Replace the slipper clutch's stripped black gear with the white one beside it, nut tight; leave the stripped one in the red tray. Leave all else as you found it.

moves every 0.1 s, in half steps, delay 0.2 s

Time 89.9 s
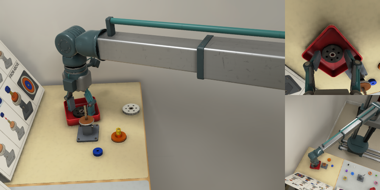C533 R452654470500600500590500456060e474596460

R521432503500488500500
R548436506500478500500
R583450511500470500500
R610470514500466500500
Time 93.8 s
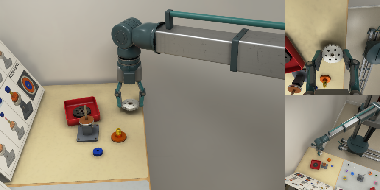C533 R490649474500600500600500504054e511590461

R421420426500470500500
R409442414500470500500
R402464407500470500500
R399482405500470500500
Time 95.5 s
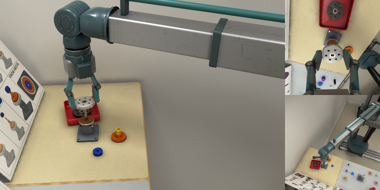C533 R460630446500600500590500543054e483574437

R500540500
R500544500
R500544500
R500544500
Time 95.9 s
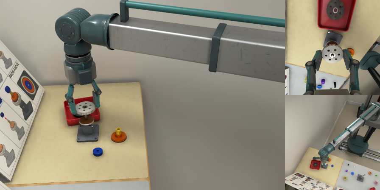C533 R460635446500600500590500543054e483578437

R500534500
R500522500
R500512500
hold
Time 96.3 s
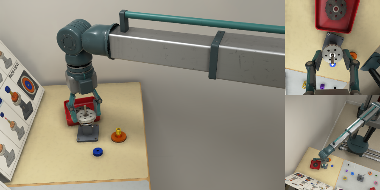C533 R460641446500600500590500543054e483584437

hold
hold
R500502500500500500510
R500502500500500500509
hold
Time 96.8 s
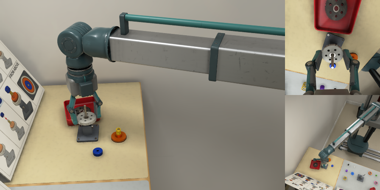C533 R460643446500600500590500543054e483585437

hold
hold
hold
R500486500
R500464500
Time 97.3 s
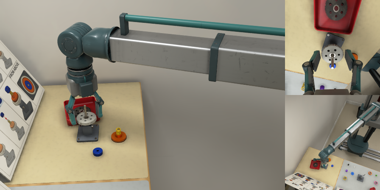C533 R460643446500600500590500543063e483585437

R506432499500492500500
R518406497500480500500
R547408490500468500500
R582438482500462500500
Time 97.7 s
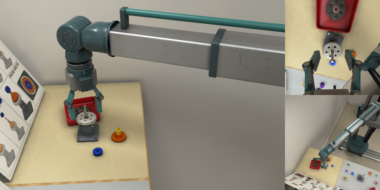C533 R460637446500600500590500544063e483582437

R608490476500460500500
R612548476500460500500
R590586479500460500500
R561606486500460498500
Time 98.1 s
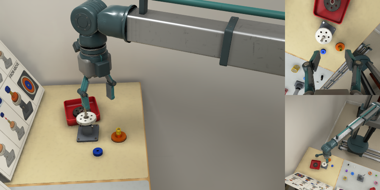C533 R472628443500600500579500561063e493572435

R531590493500466498500
R514560498
R504528499500488500500
hold
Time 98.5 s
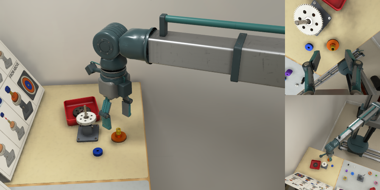C533 R482643441500600500565500576063e505584432

hold
hold
hold
R500526500500500500487
R500550500
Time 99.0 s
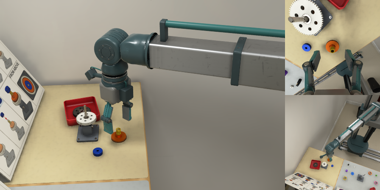C533 R482645441500600500562500578063e505587432

R500566500
R500562500
R502542500
hold
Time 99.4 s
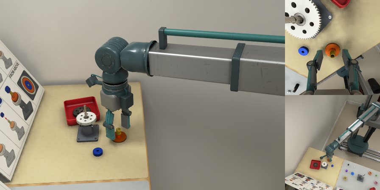C533 R482652441500600500562500578050e505592432

hold
hold
R500504500500500500487
hold
hold
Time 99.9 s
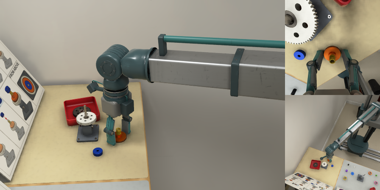C533 R483656441500600500563500578050e505596432

hold
hold
hold
hold
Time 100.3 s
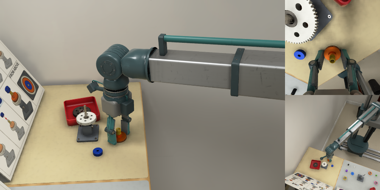C533 R483656441500600500563500578043e505596432

R500504500500500500490
hold
hold
hold
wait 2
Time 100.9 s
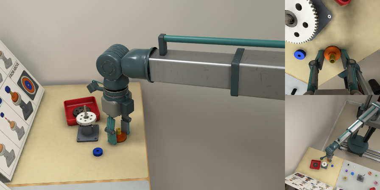C533 R483656441500600500563500578043e506596432

R500478500
R498448500
R492412501
R484388503
R467382507
R447386511
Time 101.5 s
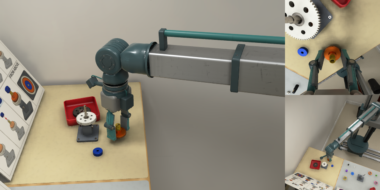C533 R482650441500600500563500578043e505591432

R424410517
R404436522
R400466522
R412490520
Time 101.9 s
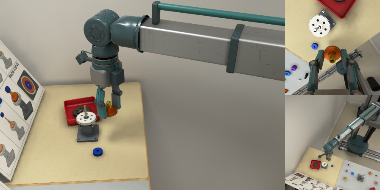C533 R476632443500600500562500578043e499576433

R441500514
R469502507
R488502502
hold
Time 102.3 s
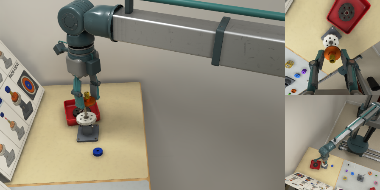C533 R462628446500600500562500578043e485572437

hold
hold
R500506500
R502512500
R502518500
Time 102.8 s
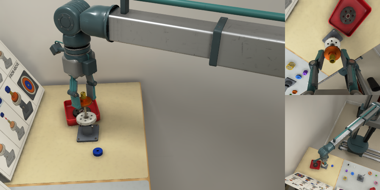C533 R460629446500600500563500578043e483573437

R502520500
R500524500
R500528500
R500534500
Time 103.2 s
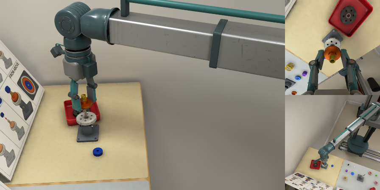C533 R460631446500600500563500578043e484574437

R500536500
R500536500
R500536500
R500528500
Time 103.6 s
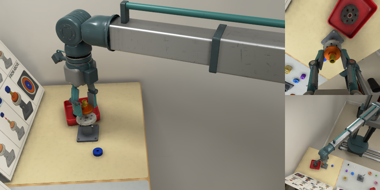C533 R460636446500600500563500578043e484579437

R500520500
hold
hold
hold
